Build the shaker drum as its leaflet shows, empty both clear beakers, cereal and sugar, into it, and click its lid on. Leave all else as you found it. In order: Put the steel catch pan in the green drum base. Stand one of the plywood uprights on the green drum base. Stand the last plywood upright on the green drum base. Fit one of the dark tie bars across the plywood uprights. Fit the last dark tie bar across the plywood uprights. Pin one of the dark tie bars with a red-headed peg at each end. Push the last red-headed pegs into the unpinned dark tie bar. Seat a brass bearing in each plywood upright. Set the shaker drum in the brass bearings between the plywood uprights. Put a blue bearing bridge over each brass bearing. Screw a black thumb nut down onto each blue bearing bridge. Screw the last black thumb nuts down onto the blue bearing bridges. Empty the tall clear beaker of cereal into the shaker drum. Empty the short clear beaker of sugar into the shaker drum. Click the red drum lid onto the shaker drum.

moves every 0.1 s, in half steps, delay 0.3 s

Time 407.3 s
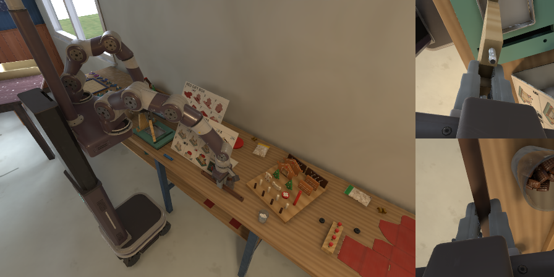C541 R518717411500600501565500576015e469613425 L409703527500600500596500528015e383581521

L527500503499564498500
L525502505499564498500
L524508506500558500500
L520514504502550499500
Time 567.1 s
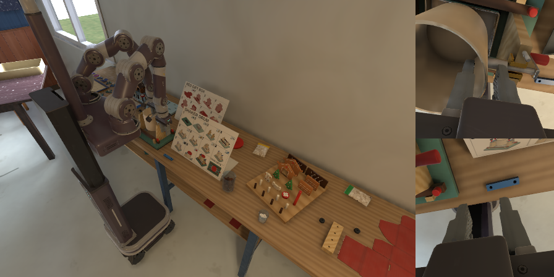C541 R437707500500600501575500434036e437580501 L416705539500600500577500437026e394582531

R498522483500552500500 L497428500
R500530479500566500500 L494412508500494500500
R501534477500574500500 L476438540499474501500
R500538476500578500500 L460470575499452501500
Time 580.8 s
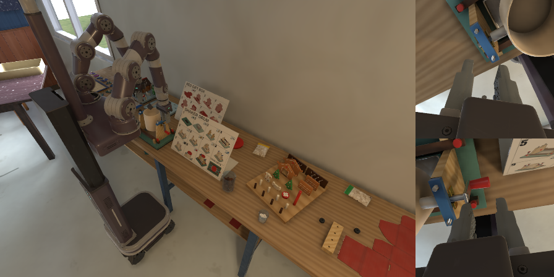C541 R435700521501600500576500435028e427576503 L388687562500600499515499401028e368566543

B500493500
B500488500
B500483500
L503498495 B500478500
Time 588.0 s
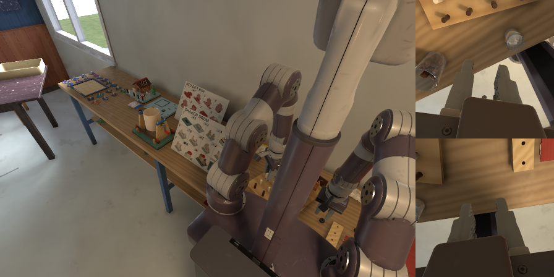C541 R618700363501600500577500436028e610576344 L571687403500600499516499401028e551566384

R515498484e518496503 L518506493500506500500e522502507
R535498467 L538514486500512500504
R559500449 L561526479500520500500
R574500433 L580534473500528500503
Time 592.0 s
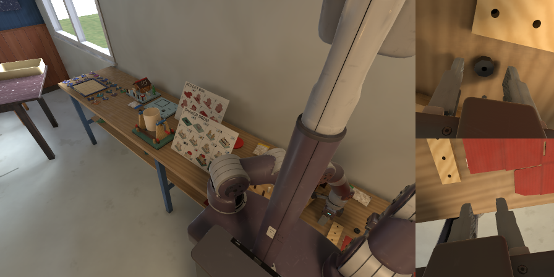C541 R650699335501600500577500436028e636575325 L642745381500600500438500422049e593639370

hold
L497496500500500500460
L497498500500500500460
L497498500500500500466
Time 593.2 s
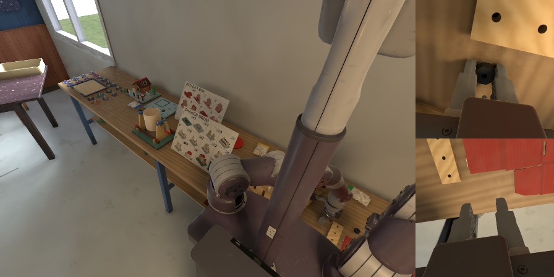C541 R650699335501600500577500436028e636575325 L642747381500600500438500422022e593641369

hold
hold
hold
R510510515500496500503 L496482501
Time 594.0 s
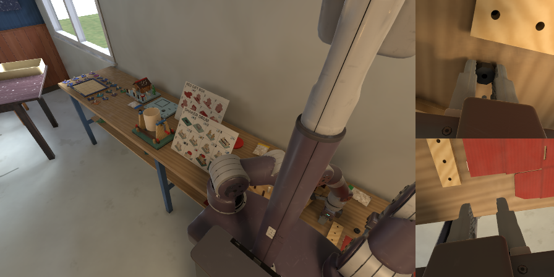C541 R653702339500600500579500439035e638578328 L642743382500600500438500422022e594637370

R554558572502476499505 L471446522
R556558574502476499500 L476460515
R554556572502478499503 L484474509
R548558562502480499500 L491486505
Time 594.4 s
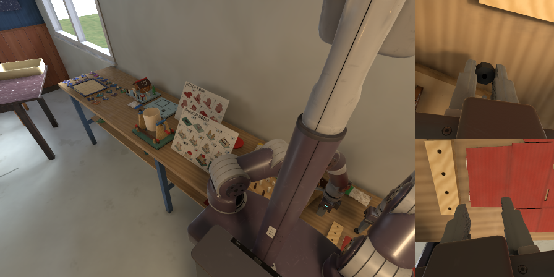C541 R666715354500600499588500453045e644594336 L636731386501600500438500422022e593620373

R540558550502484499500
R522548529
R506536510503496497500
R498518501
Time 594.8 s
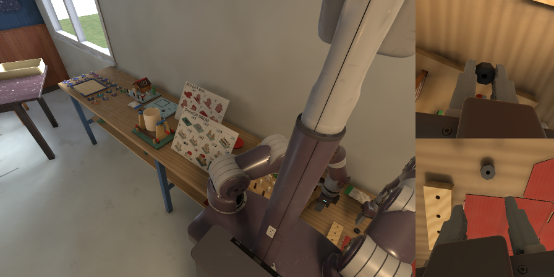C541 R677728367499600499594501466048e647613342 L634728388500600500438500422022e592617374

hold
hold
hold
hold
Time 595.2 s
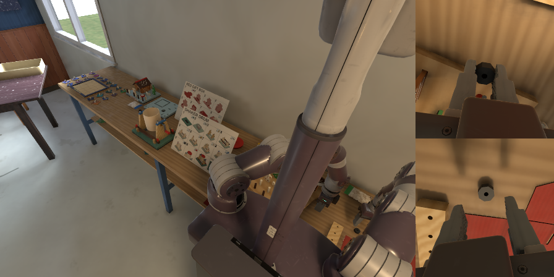C541 R678733369500600500595500468048e648619342 L634728388500600500438500422022e592617374

R497498500
hold
hold
R497516500500504500500
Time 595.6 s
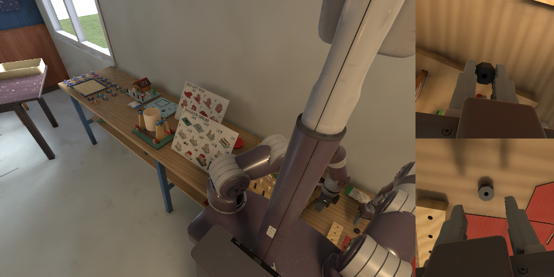C541 R678733369500600500595500468048e648619342 L634728388500600500438500422022e592617374

R500536500500506500500
R499546498500506500500
R499546498
R497538500
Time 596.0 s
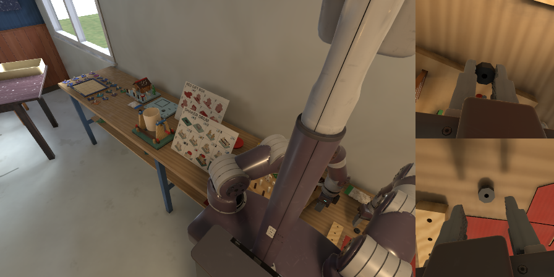C541 R678737369500600500594500466048e648623342 L634728388500600500438500422022e592617374

R496524498
R496510498
hold
hold
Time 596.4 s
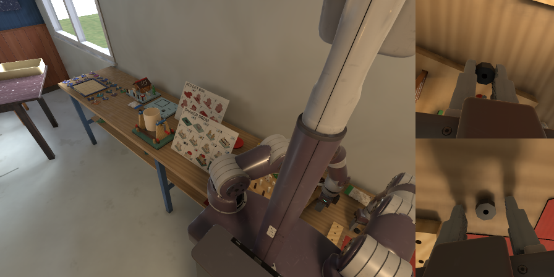C541 R678746368499600500593501464048e648632342 L634728388500600500438500422022e592617374

R497498500499500498460
R497498500499500498460
R497496500500500500464
hold
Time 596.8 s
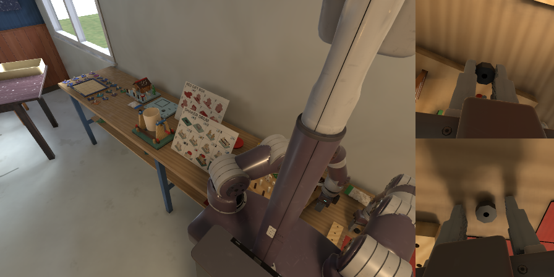C541 R678746368500600500593500464048e648632342 L634728388500600500438500422022e592617374

hold
R497498500
hold
hold
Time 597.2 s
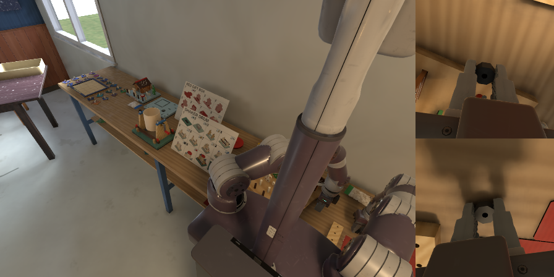C541 R678746368500600500593500464022e648632342 L634728388500600500438500422022e592617374

hold
hold
hold
hold
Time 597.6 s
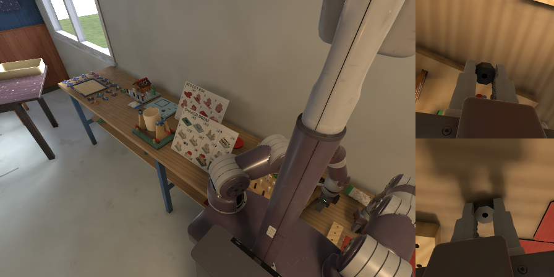C541 R678746369500600500593500464022e648632342 L634728388500600500438500422022e592617374

hold
hold
R497476500 L485480505500490500500
R495452497 L471460512500478500500
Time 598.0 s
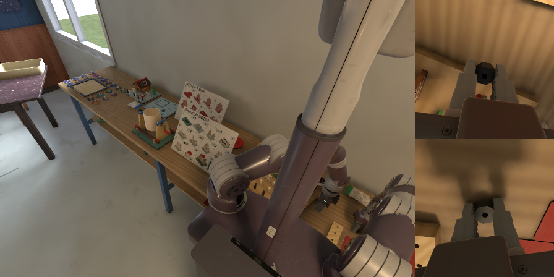C541 R678746368500600500593500464022e648632342 L634728388500600500438500422022e592617374

R480430480 L452436518500466500500
R463420460500498500500 L440420523500456500500
R453416448500496500500 L434412525500450500500
R450418442498496501500 L433412526500448503500
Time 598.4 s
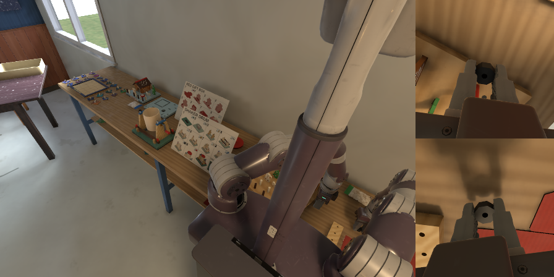C541 R677738367500600500593500464022e648622342 L629720390501600500450500413022e589607376

R450420442 L434410528500448503500
R452424444498496501500 L436414526500450503500
R454428447 L440420525500454503500
R457436453498498501500 L447428522498458501500
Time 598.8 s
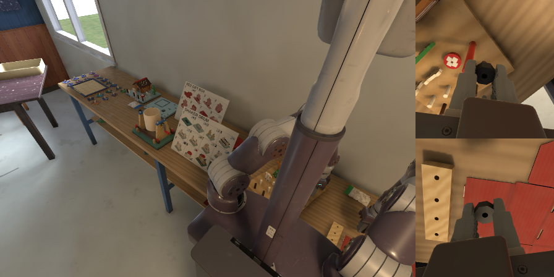C541 R666720355501600501594499467022e645599337 L616701396501600500486501401022e578587379

R467452465 L459446514498468501500
R480468477498498501500 L474464509500480503500
R491484489 L487482506501490502500
hold
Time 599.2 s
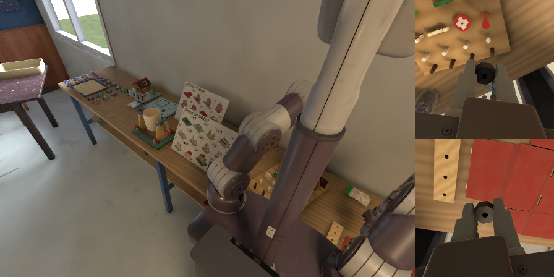C541 R658707345501600501595499468022e640584331 L605686400501600500517500401022e567573380

R499498498
hold
L496498498
hold
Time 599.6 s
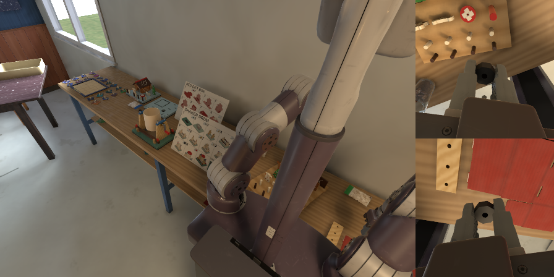C541 R657705344500600500595500469022e639582330 L603684401500600500521500402022e566572379

hold
hold
hold
L497498497
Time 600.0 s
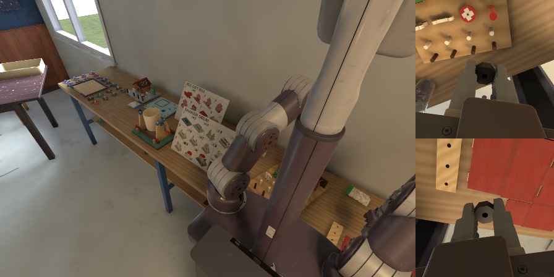C541 R657705344500600500595500469022e639582330 L603684401500600500521500402022e566572379

B500501500
B500504500
B499509500
R496498501 B499514500
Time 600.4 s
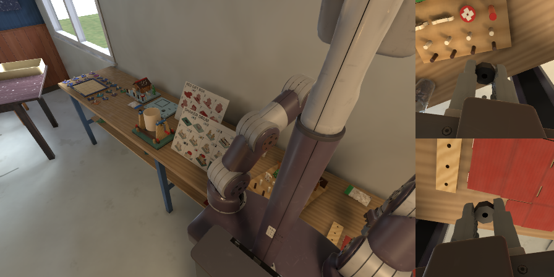C541 R657705344500600500595500469022e639582330 L603684401500600500521500402022e566572379

B498519500
B498524500
B498528500
B498532500
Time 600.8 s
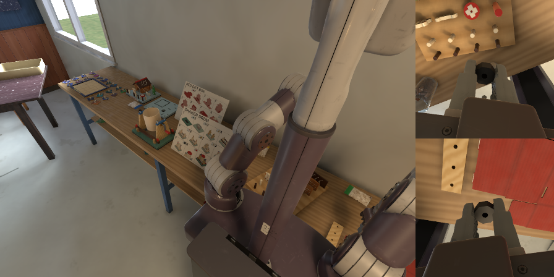C541 R653705346500600500595500469022e636582332 L600684403500600501521501402022e563572381

B497537500
B496541500
B496546500
B496549500
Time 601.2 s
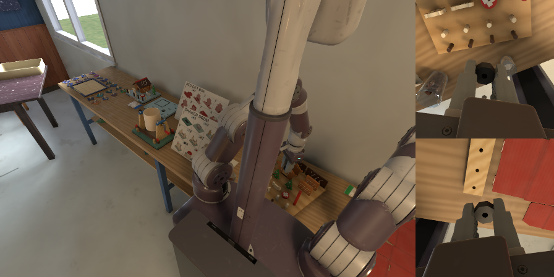C541 R641705355500600500595500469022e623582342 L588684412500600500521500402022e550572391

B496552500
B496555500
B495560500
B495562500
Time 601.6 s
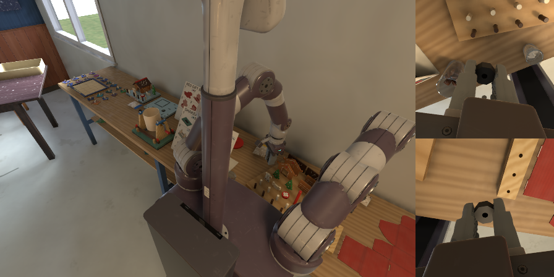C541 R623705368500600500595500469022e606582354 L570684425500600500521500402022e533572404

B495564500
B494567501
B494569501
B494569500
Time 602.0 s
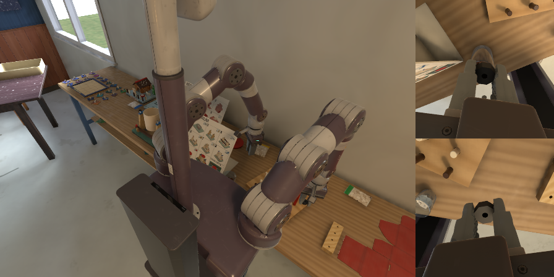C541 R602705384500600500595500469022e584582370 L548684441500600500521500402022e511572420

B494571500
B494572500
B494575500
B494575500
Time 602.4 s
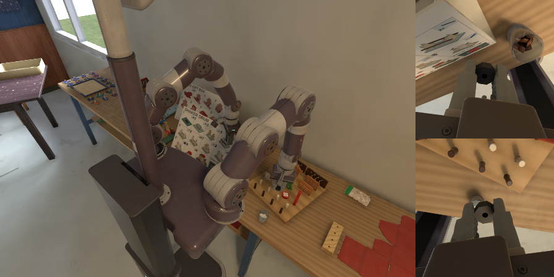C541 R577705402500600500595500469022e559582388 L523684459500600500521500402022e486572438

B494574500
B494574500
B494573500
B494572500
